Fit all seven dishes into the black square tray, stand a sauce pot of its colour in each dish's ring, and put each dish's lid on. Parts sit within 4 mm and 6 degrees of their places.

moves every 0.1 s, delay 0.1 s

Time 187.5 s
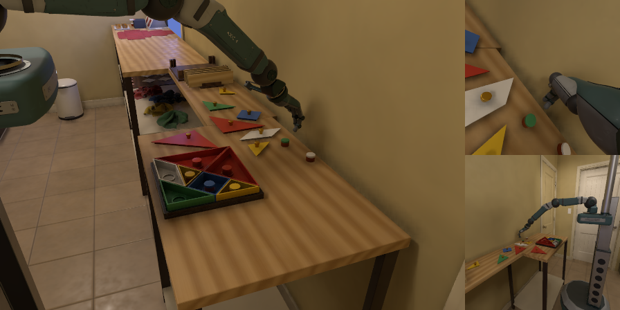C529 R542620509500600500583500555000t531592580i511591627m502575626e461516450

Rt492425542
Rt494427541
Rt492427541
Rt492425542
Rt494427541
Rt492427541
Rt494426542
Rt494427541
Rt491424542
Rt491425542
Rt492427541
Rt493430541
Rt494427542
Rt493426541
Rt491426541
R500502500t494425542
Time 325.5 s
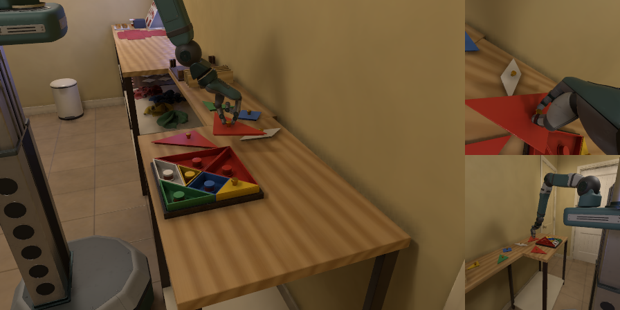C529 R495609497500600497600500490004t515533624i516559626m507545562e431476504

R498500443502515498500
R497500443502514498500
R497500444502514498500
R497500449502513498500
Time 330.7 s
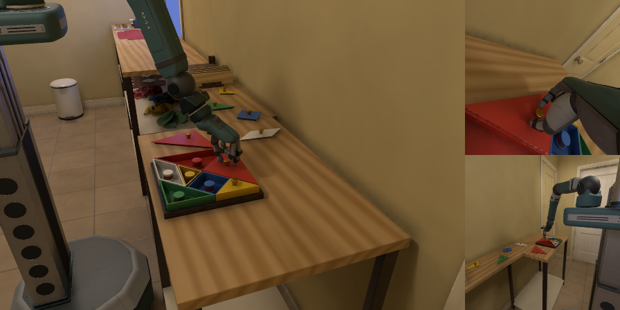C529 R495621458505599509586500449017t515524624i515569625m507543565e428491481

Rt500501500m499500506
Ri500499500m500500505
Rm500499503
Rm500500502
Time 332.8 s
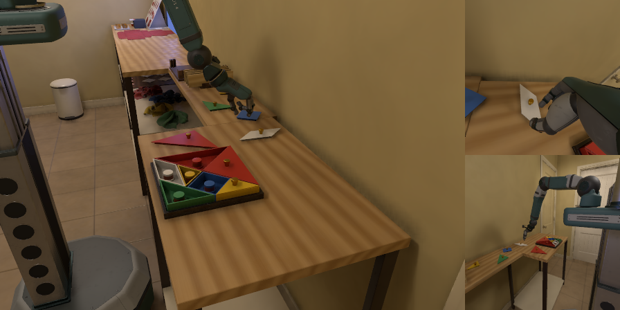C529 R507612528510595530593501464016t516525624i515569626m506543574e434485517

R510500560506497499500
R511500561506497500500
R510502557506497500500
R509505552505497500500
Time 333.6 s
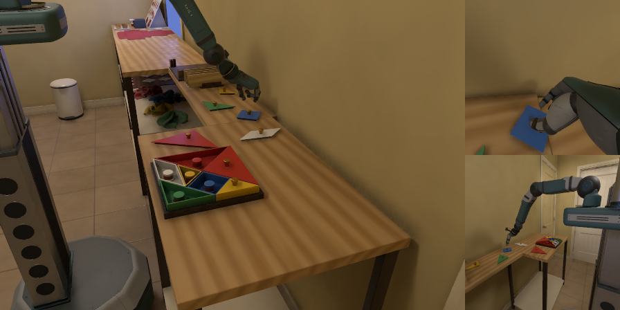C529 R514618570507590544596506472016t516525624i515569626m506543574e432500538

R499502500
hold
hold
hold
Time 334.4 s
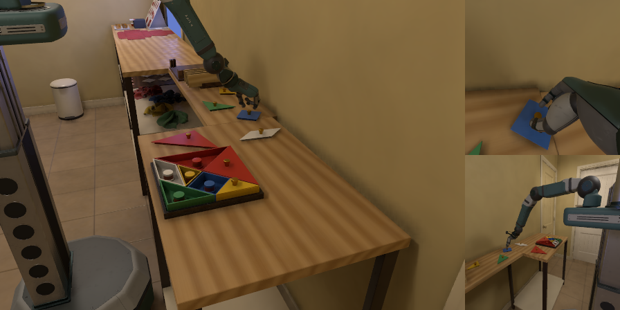C529 R514626571507589544596506473016t516525624i515569626m506543574e432507538

R500509499
hold
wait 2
Rt500504500i500494500
R500500500
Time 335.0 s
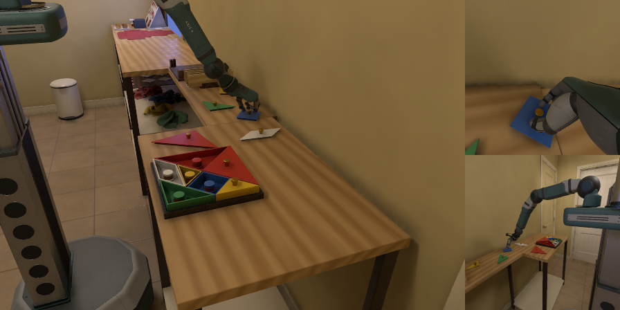C529 R514628570507589544596506472016t516525624i515569626m506543574e432509537

Rt499504500i500494500
Rt499504500i500494500
Rt500504500i501494500
Rt500504500i501494500
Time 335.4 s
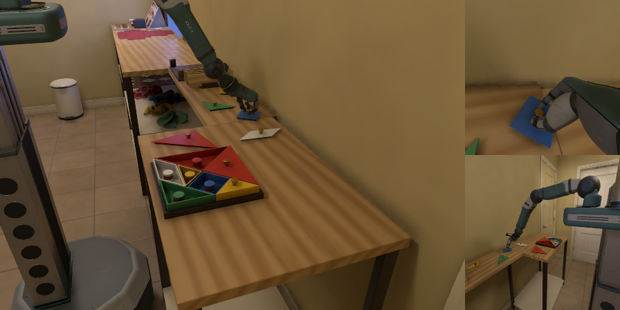C529 R514628570508589544596506472007t515530624i515561626m506543574e432510538

Rt500501500i500497499
Rt501505499i501494498m500500498
Rt501509497i502490496m500500497
Rm500500497
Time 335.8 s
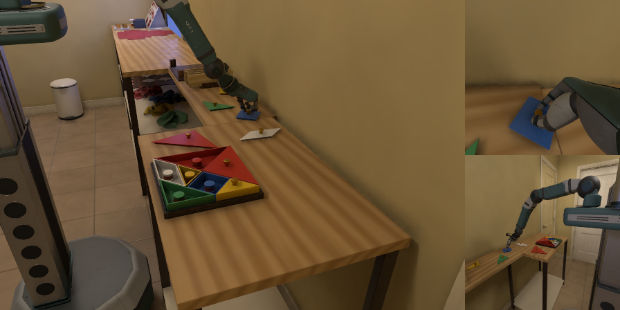C529 R514628570507589544596506472005t515531625i516559626m506543573e432509538

Rt501511497i501490497m500500497
Rm500500497
Rm500500497
Rt501510498m500500497
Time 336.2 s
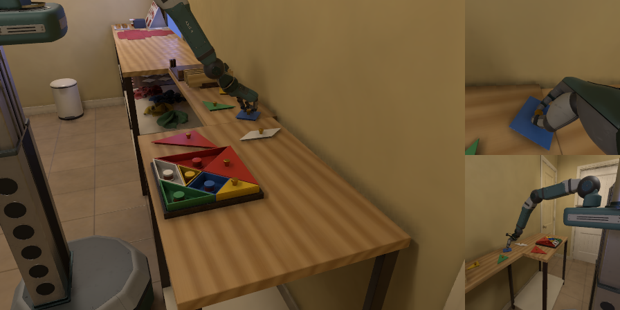C529 R514628570508589544596506472005t515531624i516558626m507543570e432510538

hold
R500500501497497500500m500500497
R501499501493492501500
R502499502488486502500m500500497
R502499503484480502500
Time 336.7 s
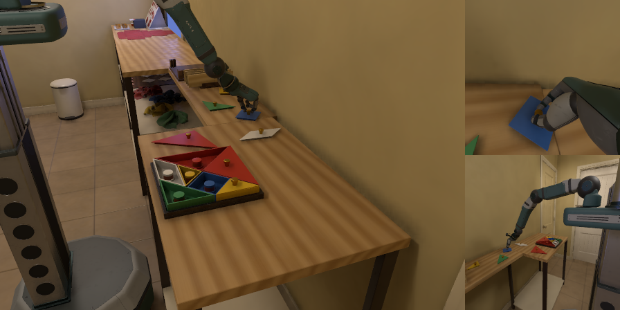C529 R514628570503593538598505480005t515531625i516558626m507544566e432510538

R501499504482476502500
R501499504481474501500m500501498
R500499504482473498500
R499500504483473496500
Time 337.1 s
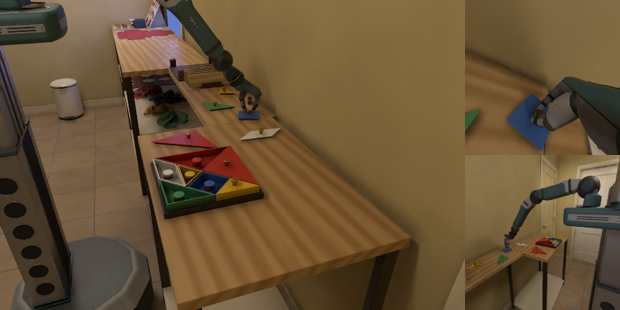C529 R514628571494599510599505515005t516531625i516558626m507544563e431511539

R499500503484474495500
R499500503485476494500
R498500503488479494500
R498500502491485495500
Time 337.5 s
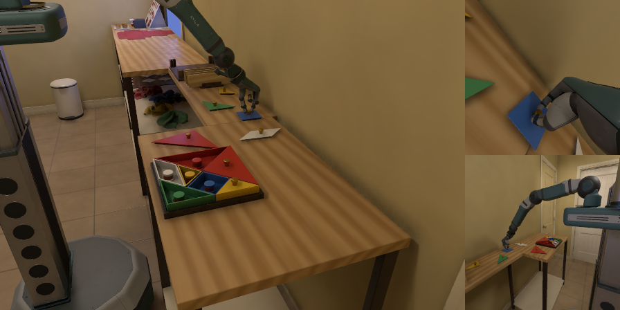C529 R514628571501599488588505547005t516532625i516558626m507545563e431512541

R499500501494491497500
hold
hold
R500488500500500500500
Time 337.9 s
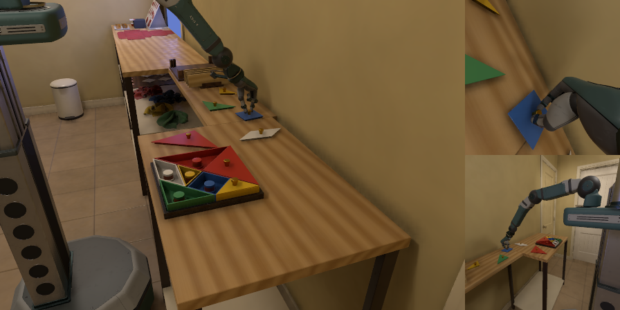C529 R514628572509597479580505560005t516532625i516558626m507545563e430511542

R500475500
R500467499t499510497
R499465495500501500500
R496470483500503500500
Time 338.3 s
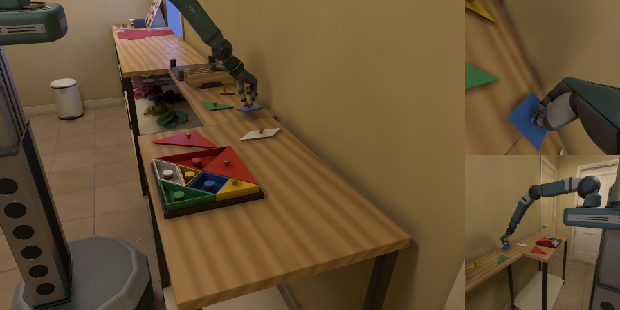C529 R514617571509597479580505560005t515532625i516558626m507545563e431497542

R493478469501505500500
R490488458501507499500
R489496451501508499500
R488500450501509499500
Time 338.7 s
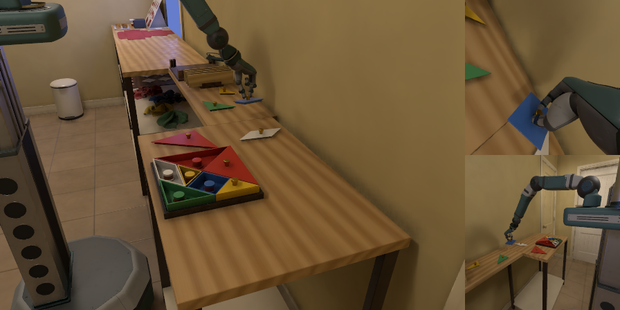C529 R510609557509598480585503553005t514532624i516558626m507545563e431485534

R488500449501509499500
R488501449501509499500
R489500448501510499500
R488500448501510499500
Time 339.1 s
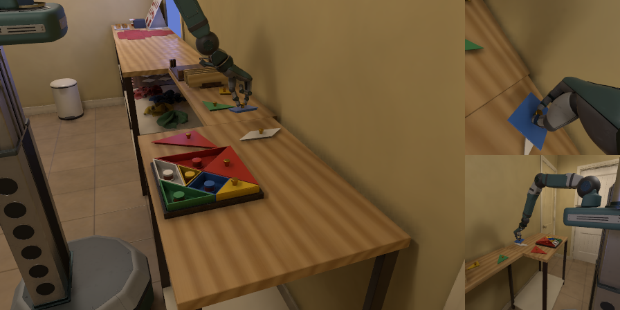C529 R506609538509598480591500542005t514532624i516558626m507545563e432481526

R488500448500510499500
R488501448500510498500
R488501448500510498500
R488500448500511499500
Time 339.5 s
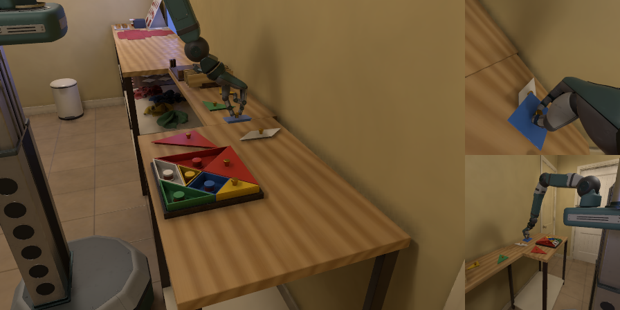C529 R500609513508598480597497525005t514532624i516558626m507545563e432478511

R488500448501511499500
R488500448500511498500
R488500448500511498500
R487500448500511498500t502510497
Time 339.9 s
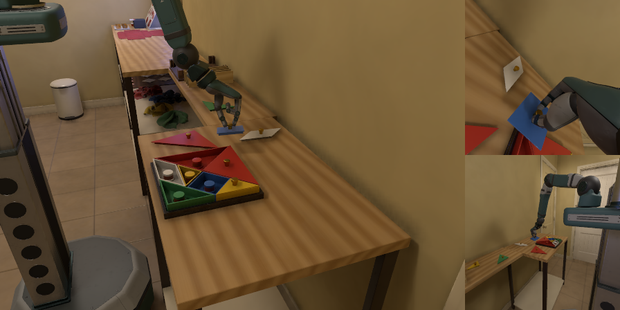C529 R495609491507598480599495509005t514532624i516558626m507545563e430477499

R487500448500511498500
R488500449500511499500
R487500448500511499500
R487500448500511498500
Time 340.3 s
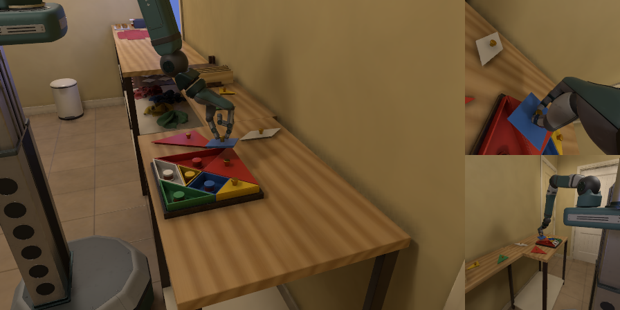C529 R490609469506598480599492492005t515532624i516558626m507545563e427477487

R487500448499511498500
R488500451499510498500
R489500456499509498500
R491500465499507499500
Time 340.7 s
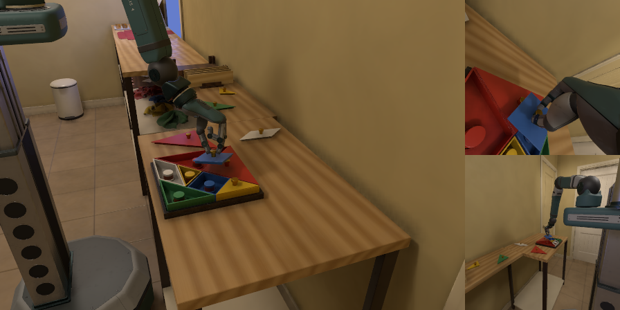C529 R485610448506598479597489476005t515532624i516558626m507545563e423479476

R493500475500505500500
R496499486
hold
hold
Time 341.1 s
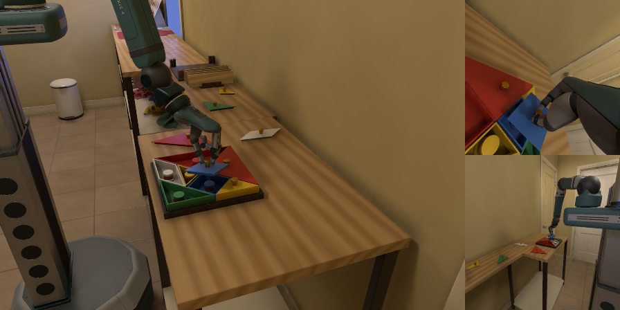C529 R483610439505598479595489470005t515532624i516558626m507545563e422480473

hold
hold
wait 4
R500501500500500499500
R500502501499501498500
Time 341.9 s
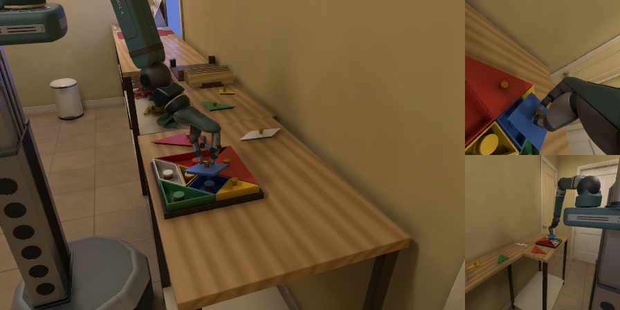C529 R483610439505597478595488470005t515532624i516558626m507545563e422480472

R500502501499501497500
R500502501499501496500
R500506501499501497500
R500509502500501498500
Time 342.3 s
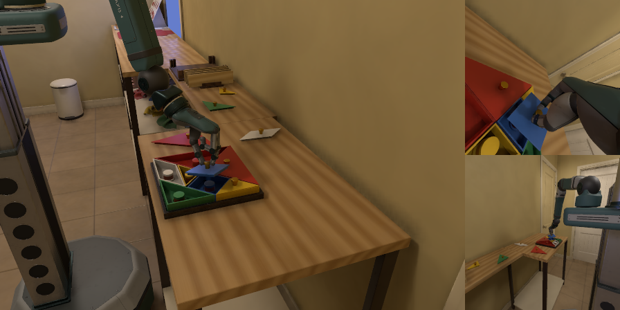C529 R483611439510597477594483469005t515532624i516558626m507545563e422482472

R500510501
R500509500
R499507500
R500504500
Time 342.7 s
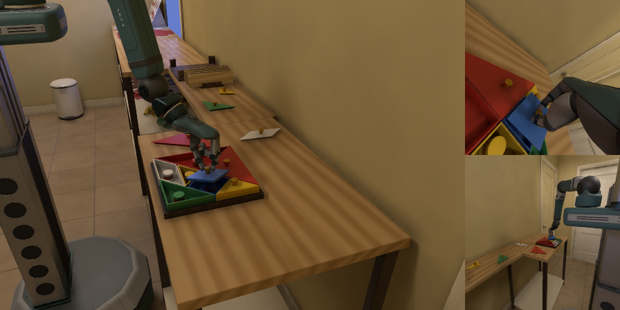C529 R483615439510597477593483469005t515532624i516558626m507545563e423486472

R500503500
R500503500
R500502501
R499501502
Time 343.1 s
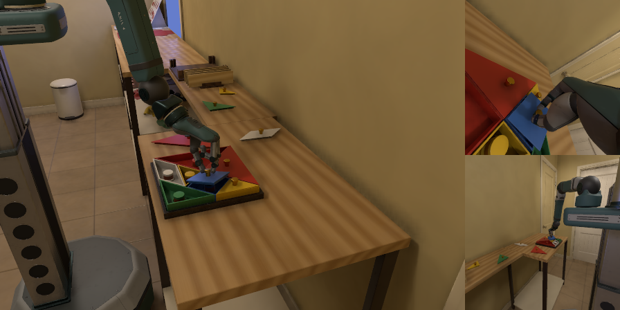C529 R483617439510597477593483469005t515532624i516558626m507545563e423487472

hold
R500501501
R501503500501500503500
R502504498503500505500
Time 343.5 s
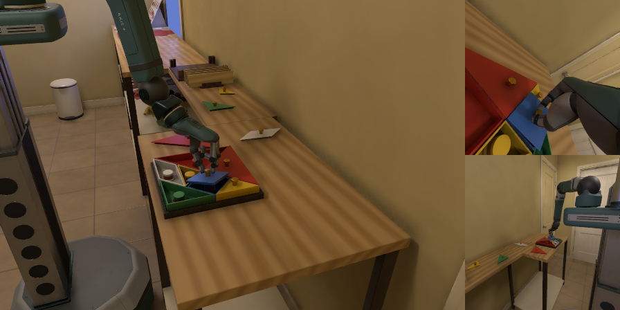C529 R483617440509597478594484469005t515532624i516558626m507545563e423488472

R502505497504500506500
R502505497504500507500
R502504497504500507500
R502503497503500506500
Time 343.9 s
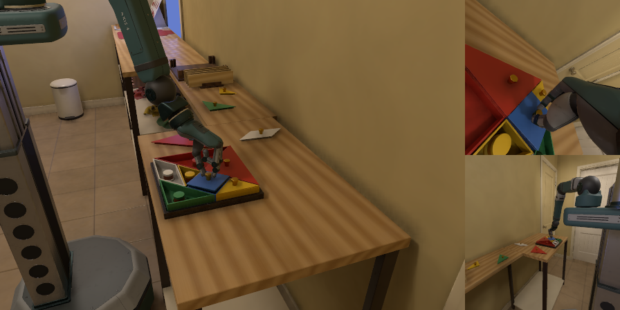C529 R484620439499599484595496468005t515532624i516559626m507545563e423489472

R501502498502500503500
R500501499
R498500500
R498500501500500500500
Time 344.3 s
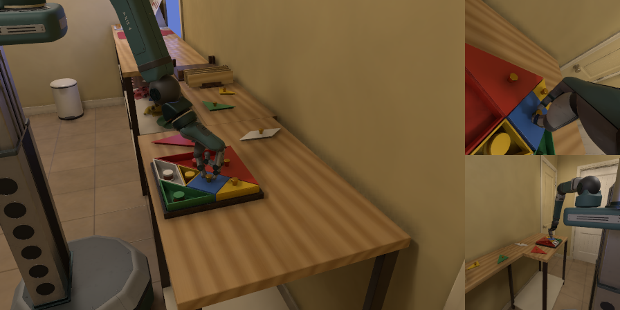C529 R484620438496599485595499468005t515532624i516559626m507545563e423489471

hold
R499501500
R500502500
hold
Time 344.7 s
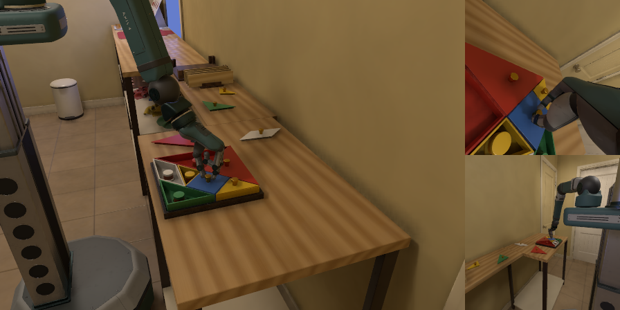C529 R484621438496599485595499468005t515532624i516559626m507545563e423489471

hold
Rt500507498i501493498
Rt500502499i500498499
Rt500499500i500501500
Rt500497500i499503500
Rt500495500i499505500
Rt500491500i499510499m500499505
Rt500496500i500508499m500499504
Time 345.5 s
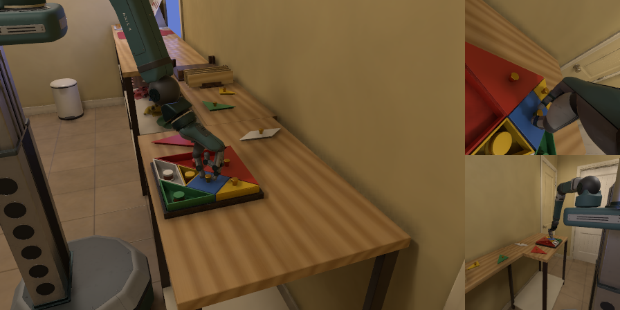C529 R484621438496599485595499468011t515528624i515563626m507545563e423490471

R500500500i500504500m500499508
hold
Ri500499500m500500503
Rm499500502
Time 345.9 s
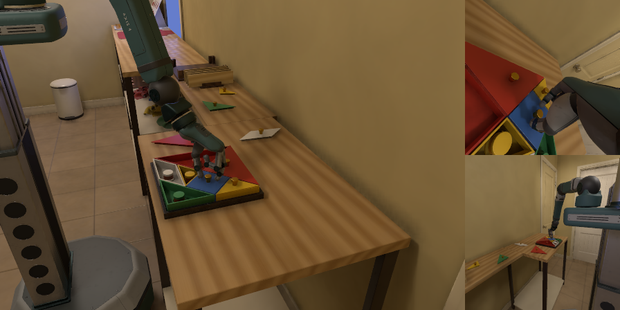C529 R484621438496599485595499468017t515525624i515569626m507543570e423490471

Rm499500502
hold
R500498500m500500502
R500488500m500501502
R501478503500499500500
R507479515499495501500
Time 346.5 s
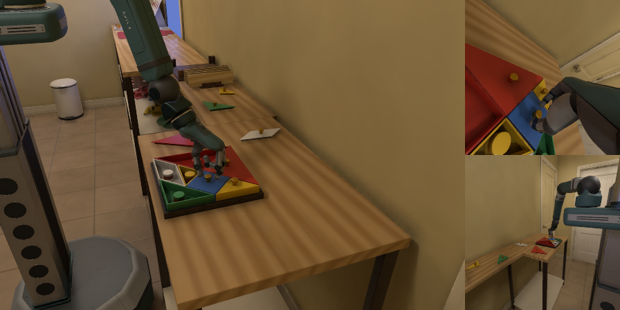C529 R484617438496599485595499468016t515525624i515569625m506543574e423485472

R513486530497490501500
R519494543496486501500
R524498551495483501500
R524500556495482501500
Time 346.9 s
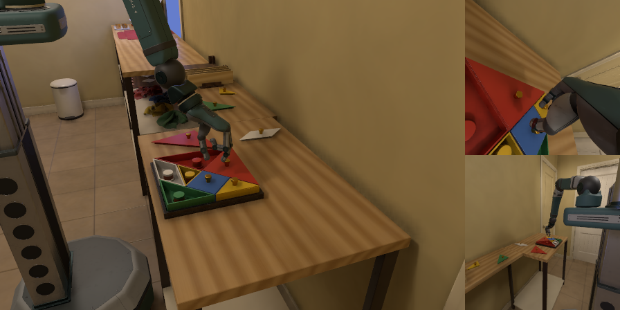C529 R490612453498598480599499485016t515525624i515569625m506544574e427481482

R524500556495482501500
R525500557495482501500
R525501557495482501500
R524501557495482500500
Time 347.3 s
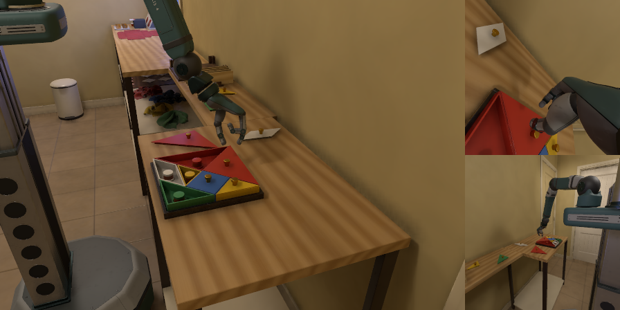C529 R499612473502596473600500509016t515525624i515569625m506544574e430482492

R524500556495483499500
R524500556495483499500
R524500557494483499500
R524500557495483499500
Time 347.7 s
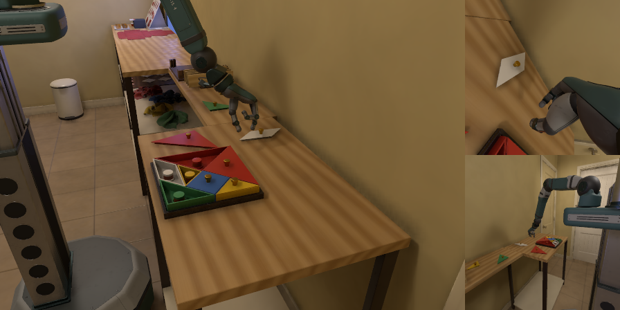C529 R511612500512593465593502538016t515525624i515569625m506544574e434487509

R523501556495484499500
R520503550495486499500
R517508542496488499500
R510514526498493499500
